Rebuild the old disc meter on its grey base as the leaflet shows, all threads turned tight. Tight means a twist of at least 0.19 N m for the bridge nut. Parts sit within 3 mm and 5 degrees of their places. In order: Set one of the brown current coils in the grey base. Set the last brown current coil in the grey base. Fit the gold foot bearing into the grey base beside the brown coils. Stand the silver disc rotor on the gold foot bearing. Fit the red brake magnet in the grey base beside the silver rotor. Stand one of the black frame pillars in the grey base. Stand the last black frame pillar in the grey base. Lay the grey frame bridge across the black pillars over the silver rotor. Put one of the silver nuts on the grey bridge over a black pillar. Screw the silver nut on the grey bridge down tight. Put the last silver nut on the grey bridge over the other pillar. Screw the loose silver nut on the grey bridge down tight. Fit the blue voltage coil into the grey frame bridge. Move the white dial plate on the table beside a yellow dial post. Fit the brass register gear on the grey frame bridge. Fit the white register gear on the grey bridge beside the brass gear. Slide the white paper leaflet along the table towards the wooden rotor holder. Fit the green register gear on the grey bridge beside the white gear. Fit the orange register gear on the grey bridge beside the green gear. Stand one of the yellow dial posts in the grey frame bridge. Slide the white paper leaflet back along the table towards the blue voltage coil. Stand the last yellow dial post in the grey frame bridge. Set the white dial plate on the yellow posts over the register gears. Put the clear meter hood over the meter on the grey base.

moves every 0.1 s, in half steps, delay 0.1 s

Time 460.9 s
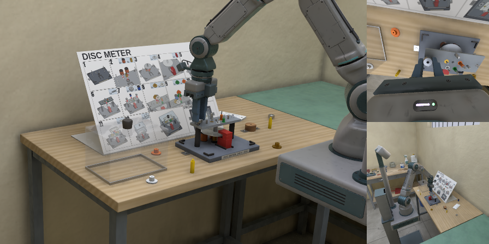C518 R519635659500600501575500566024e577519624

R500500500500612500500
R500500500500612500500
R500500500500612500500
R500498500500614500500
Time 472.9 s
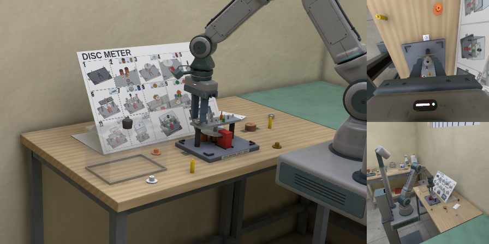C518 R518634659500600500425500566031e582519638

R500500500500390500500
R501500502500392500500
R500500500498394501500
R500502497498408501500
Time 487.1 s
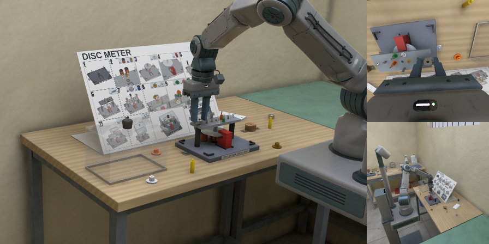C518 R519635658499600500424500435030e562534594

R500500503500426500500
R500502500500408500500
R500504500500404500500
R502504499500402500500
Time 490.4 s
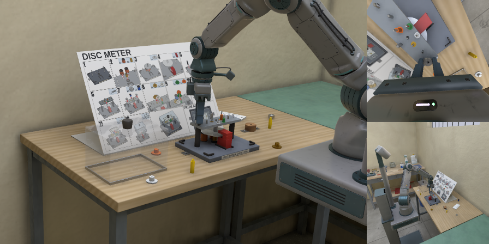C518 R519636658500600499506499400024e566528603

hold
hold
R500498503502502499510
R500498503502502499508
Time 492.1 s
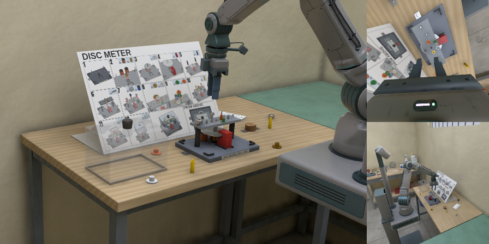C518 R532619677499600500542501409032e579517617

R568504591502428499500
R567508590500428497500
R568510591499428498500
R568510591500428500512
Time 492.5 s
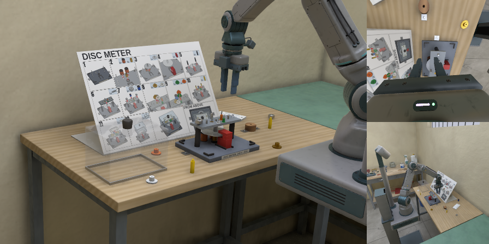C518 R546620696500600500581500441032e582517631

R567510590500428500500
R567512590502430499500
R566512591500430500500
R567514590500428500500
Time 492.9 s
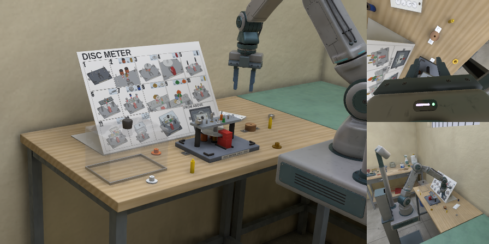C518 R560622715500600500599500487044e586519646

R567516590500428500500
R567518590501428502500e522526570
R566522588501428502500e523530572
R565528587502428499500e529534575
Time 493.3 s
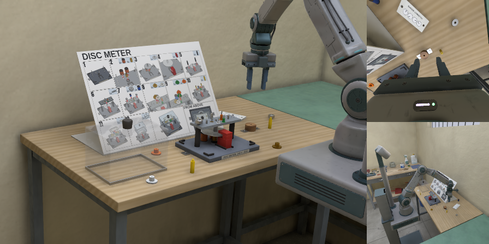C518 R574626733499600499593501538044e591524661

R563540585502430499500e534540578
R559550581500432500500e533548577
R552566569500440500500
R539578553501452502500
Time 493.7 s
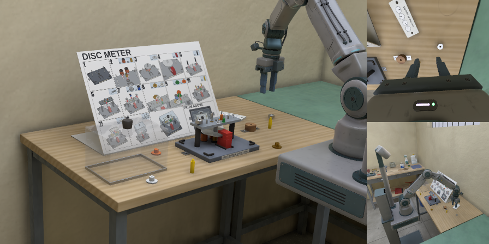C518 R587634750500600499564501577044e598534677

R525582534501468502500
R514574517503482500500
R505554506
R501534502
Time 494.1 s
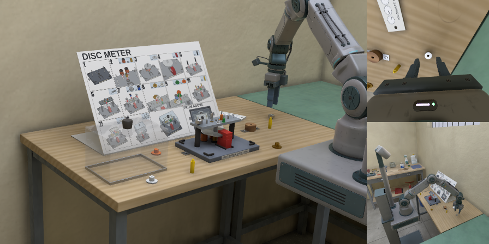C518 R591650757499600500547501588044e600543685

R500514500500500500500
R500504500
hold
hold
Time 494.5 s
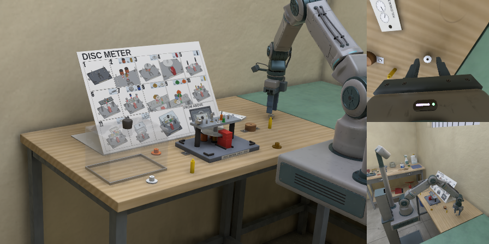C518 R591653757499600500547501589044e600544686

R502510499
R500520497502500499500
R500524497
R499520498
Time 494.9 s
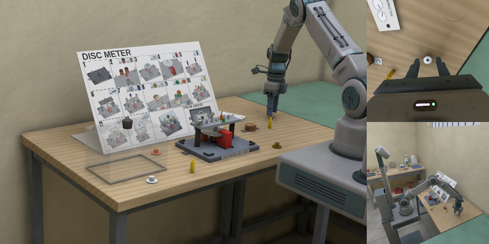C518 R591657757500600500546500589044e599545687

R502512499
hold
hold
hold
hold
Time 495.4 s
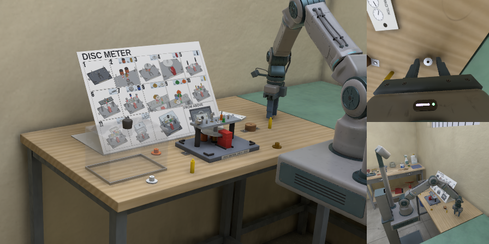C518 R592658756500600500547500589044e599546687

R500500500500500500477
hold
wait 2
R500498500
R500484500500500500496
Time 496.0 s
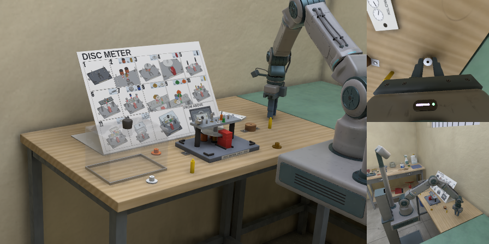C518 R592658756500600500547500588024e599546687

R500466500500498500500
R496440495500488500500
R491424486499474498500
R481416471499452498500
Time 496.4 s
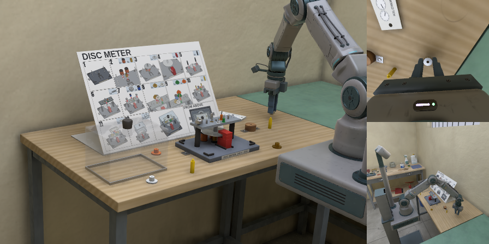C518 R591650756500600500541500591024e601539683

R475424458500436500500
R469436448500426500500
R464450441500424500500e508452454
R459462435497424500500
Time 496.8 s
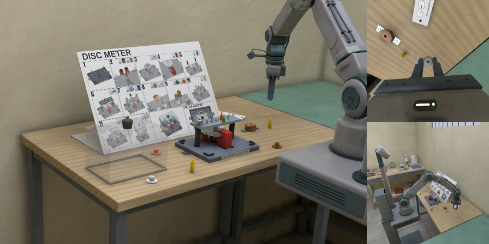C518 R586635747500600501497499600024e604528673

R458468434497424500500
R458474431500424500500
R458478431500424500500
R457480429500426500500
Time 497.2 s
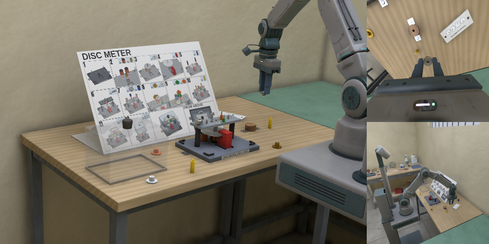C518 R577629733500600500445500584024e606520664

R457482429500426500500
R457482429498424501500
R457484429498424501500
R457484429500424500500
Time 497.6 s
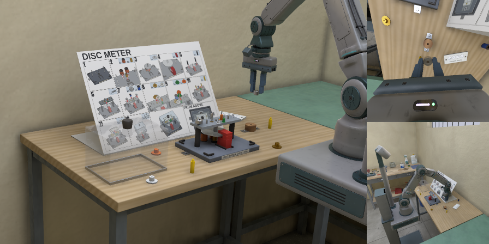C518 R568625718500600500410500543024e608515657

R458486428500424500500
R457486427500424500500
R457488429497426500500
R457490429500426500500
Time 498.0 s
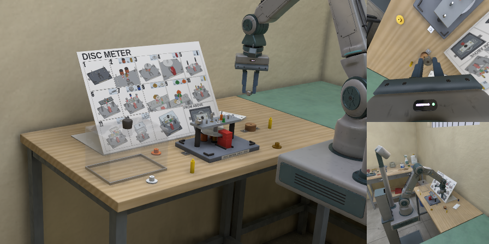C518 R559622704500600501400500490024e609512651

R455494428500426500500e494492474
R455504428500432500500
R458516431498444501500
R468534449498462501500
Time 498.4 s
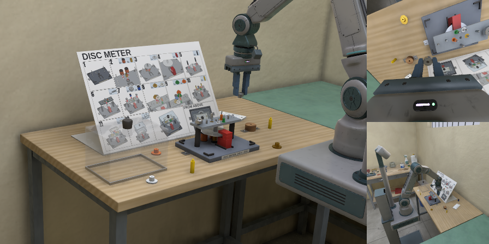C518 R550622689500600501417501444024e607511647

R480544467500478500500
R490544485500490500500
R498532494
R502516499
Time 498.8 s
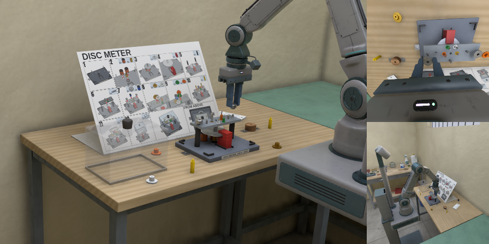C518 R546630683500600500427500432024e604513650

hold
hold
hold
R503502500
R503504500
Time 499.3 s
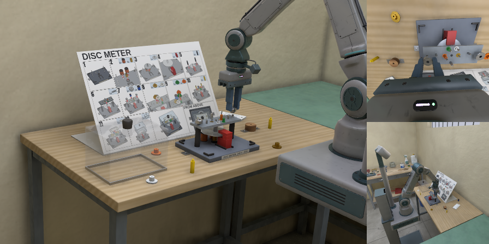C518 R547632683500600500427500432024e603513650

R506506501
R503508500
R502508499
R500508500
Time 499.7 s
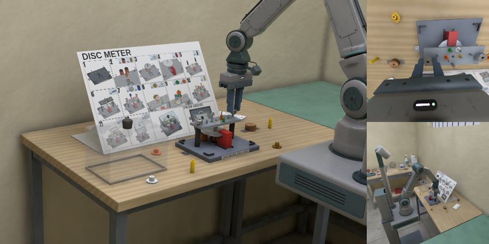C518 R547633683500600500426500432024e603514651

R500508500
R500508500
R500506500
hold
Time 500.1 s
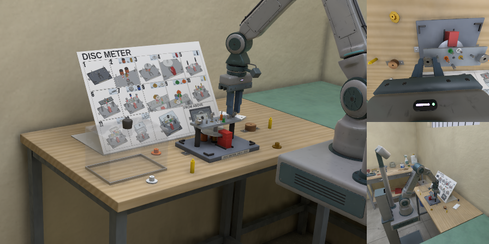C518 R547635682500600500427500432024e602514652

hold
R501502502500514500500
R501502502499534498500
R501502502499566498500
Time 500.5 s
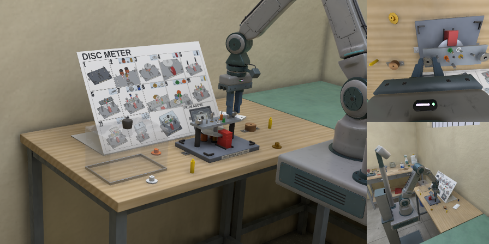C518 R547635682500600500420500440024e602514651

R501502502500592500500
R501502502500606500500
R501502502500610500500
R501502502502610499500
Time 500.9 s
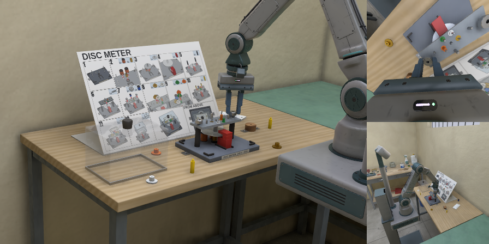C518 R547635682499600499400499506024e599514648

R501502502502610499500
R501502502500608500500e477500475
R501502502500608500500
R501502502499610498500
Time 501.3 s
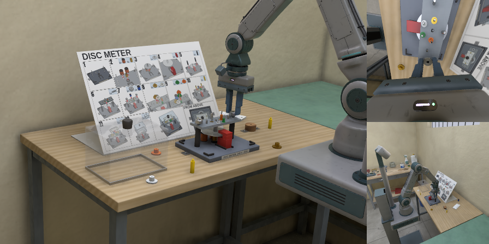C518 R547635682499600500432500574024e595514643

R501502502500610500500
R501502502500610500500
R501502502500610500500
R501502502500610500500
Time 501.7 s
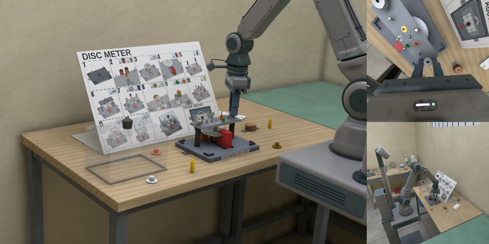C518 R547635682499600500504500600024e592514639

R500502503500608500500
R500502503499608498500
R500502503500608500500
R501500504502610499500e474506472
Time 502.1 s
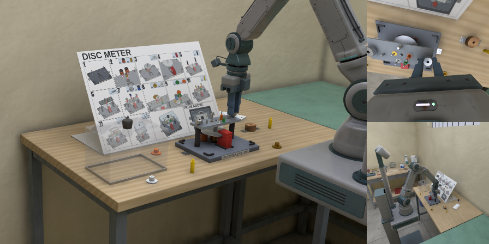C518 R547635682500600500572500569024e588515635

R501500504502610499500
R501500504500610500500
R501500504501608502500
R501500504502608499500
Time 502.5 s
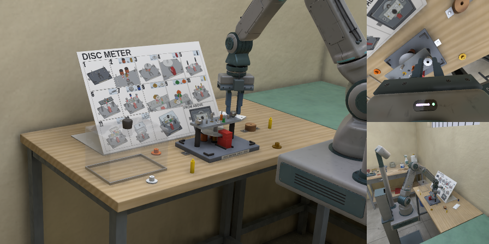C518 R547635682500600499600500499024e583516630

R501500504502610499500
R501500504502610499500e470514467
R501500504503610500500
R503500503503608500500
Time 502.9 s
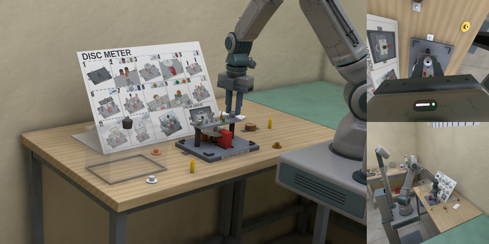C518 R547635682500600500571499429024e578519624

R503500503501608502500
R503500503500610500500
R503500503502608499500e463526465
R503500503502592499500
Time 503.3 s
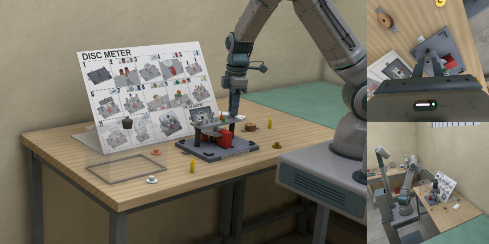C518 R547635682500600499502499400024e572522618

R501500504502572499500
R501500504500542500500
hold
hold
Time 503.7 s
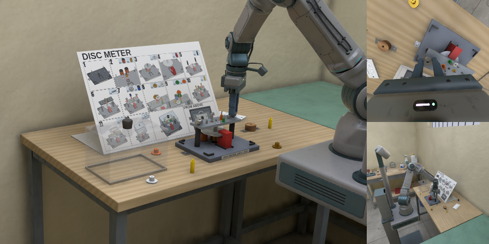C518 R547635682500600499468499405024e568525615

R501500502500500500500
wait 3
R500500500500500500500
hold
hold
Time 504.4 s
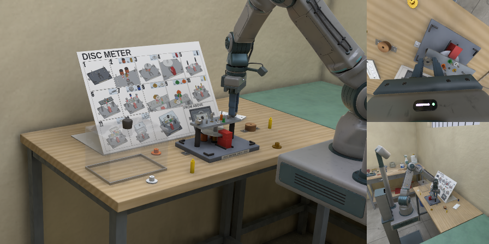C518 R547635682500600499467499406024e568525615

hold
R501500502500500500510
R501500502500500500506
hold
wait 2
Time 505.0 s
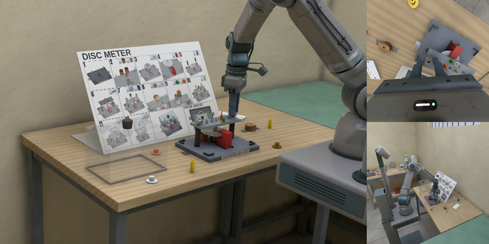C518 R547635682500600499467499406030e568525615

R500500500501488502500
R500498500503474500500
R502496499503446500500
R502498499502416499500
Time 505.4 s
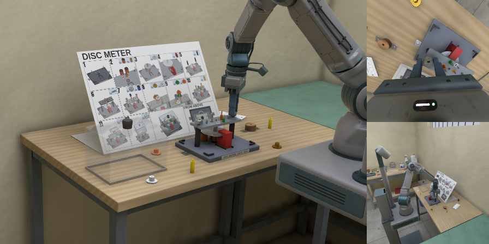C518 R547635682500600501479501402030e571523616

R500498500500396500500
R500500500500390500500
R500498500500390500500
R500500500500390500500
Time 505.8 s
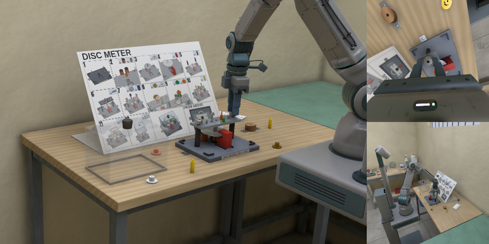C518 R547635682499600501550501413030e578518622

R500500500499390498500
R500500500499390498500e520490525
R500500500500390500500
R500500500500388500500
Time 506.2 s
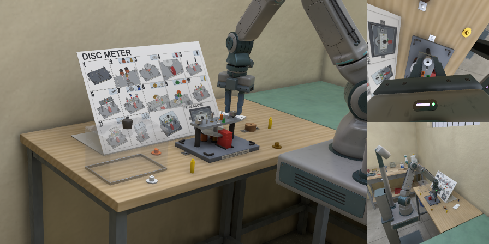C518 R547635682499600500596501473030e582516628

R502500499500388500500
R500498500500390500500
R500500500500390500500
R500500500500390500500
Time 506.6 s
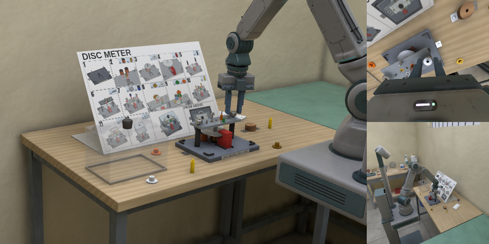C518 R547634682499600500587501550030e587514634

R500500500499390498500
R502500499499390498500e513498518
R502500499500390500500
R502500499500390500500
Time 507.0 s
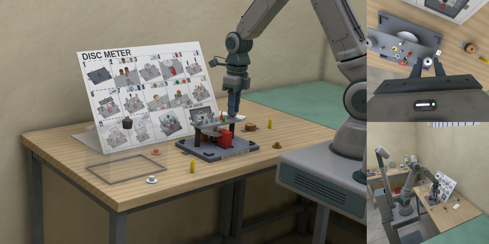C518 R547635682500600499526501597030e591514638

R500500500500390500500
R500500500500390500500
R500500500500390500500
R500500500500388500500
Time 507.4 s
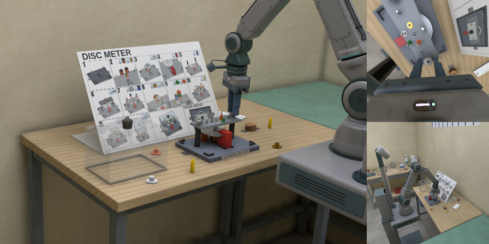C518 R547634682501600500450501587030e594514642

R500500500500388500500
R500500500500390500500e513502515
R500502500500402500500
R500502500500418500500
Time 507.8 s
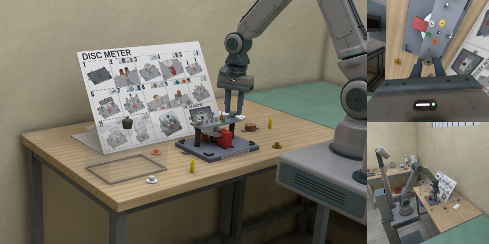C518 R547635682501600500403501526030e597514646

R501502502500446500500
R501502502500476500500
hold
R500500500500500500487
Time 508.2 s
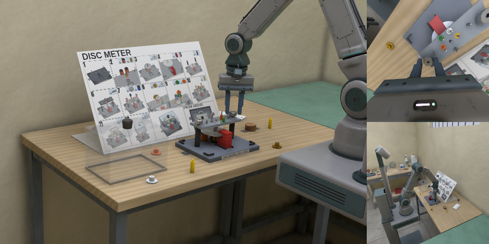C518 R547635682501600501400501494030e598514647

hold
hold
hold
R502498499500500500491
R502498499500510500500
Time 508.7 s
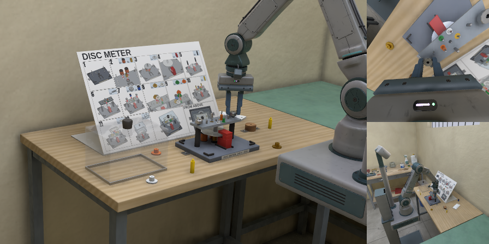C518 R547635682501600501400501494024e598514647

R502500499500524500500
R502500499500552500500
R502500499500584500500
R502500499500606500500
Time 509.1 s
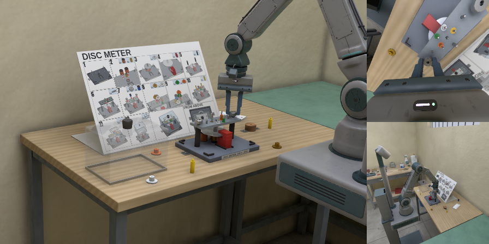C518 R547635682501600500404501528024e597514646

R502500499500614500500
R502500499500614500500
R502498499500614500500
R502498499500614500500e479500475
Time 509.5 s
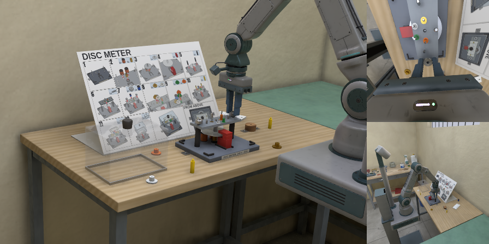C518 R547635682501600500453501588024e594514642

R502498499500614500500
R502498499500614500500
R502498499500614500500
R502498499500614500500
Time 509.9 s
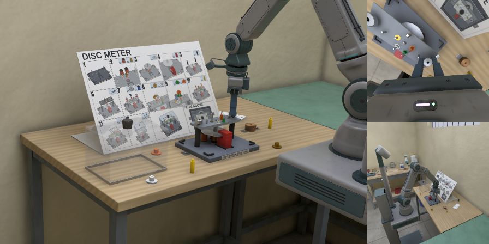C518 R547635682500600499530501595024e590514638

R502498499500614500500
R502498499500614500500
R502498499500614500500e477506470
R502498499500614500500
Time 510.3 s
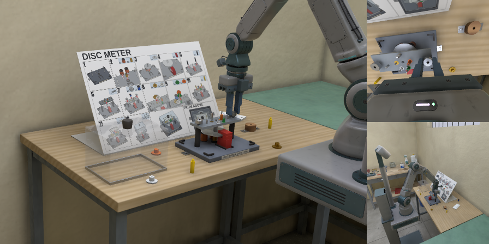C518 R547635682499600500589501545024e586515633

R502498499500614500500
R502498499500614500500
R502498499500614500500
R502498499500614500500
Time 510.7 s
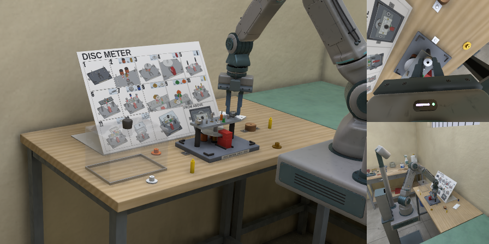C518 R547635682499600500594501466024e581517627

R500498500500612500500
R500498500501612502500e471516465
R500498500501612502500
R500498500501612502500
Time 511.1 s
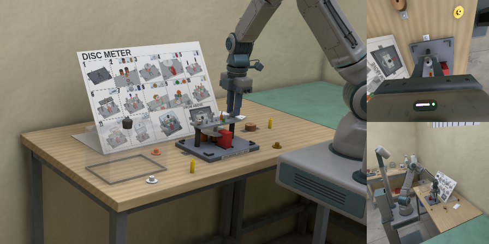C518 R547635682499600500541501409024e575520621

R501498502500612500500
R501496502500612500500
R501496502502612499500
R501496502503612500500
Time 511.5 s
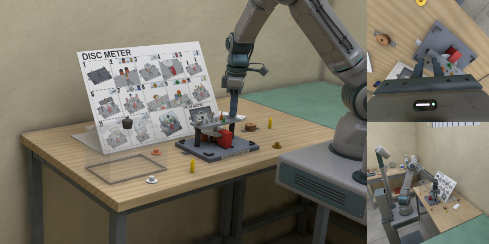C518 R547636682500600500464500407024e568525614

R501496502503612500500e461536462
R501496502503602500500
R501496502502584499500
R501496502502556499500
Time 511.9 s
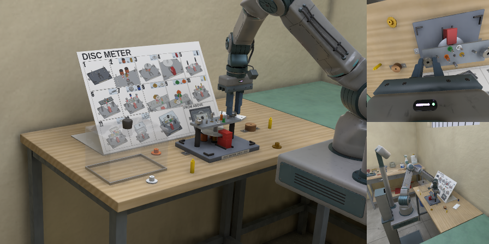C518 R547636682500600500412500453024e562531608

hold
hold
R501496502500500500510
R501496502500500500506
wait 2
